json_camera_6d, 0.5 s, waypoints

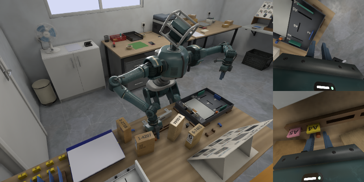R 129 319 1019, 17 91 37, 86 -32 39, 30. L 703 -112 1245, 3 80 60, 70 -45 56, 22. Base. Camera 1673, -2 -79 -61
{"right": {"position": [0.129, 0.319, 1.019], "rotation": [-0.478, -0.248, 0.842, 0.862, -0.319, 0.395], "gripper": 0.030}, "left": {"position": [0.703, -0.112, 1.245], "rotation": [-0.716, -0.404, 0.569, 0.698, -0.449, 0.558], "gripper": 0.022}, "base": [0.000, 0.000, 0.000]}

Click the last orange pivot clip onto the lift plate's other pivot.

{"right": {"position": [0.129, 0.319, 1.019], "rotation": [-0.478, -0.248, 0.842, 0.861, -0.320, 0.395], "gripper": 0.000}, "left": {"position": [0.703, -0.111, 1.245], "rotation": [-0.716, -0.404, 0.569, 0.697, -0.449, 0.558], "gripper": 0.022}, "base": [0.000, 0.000, 0.000]}
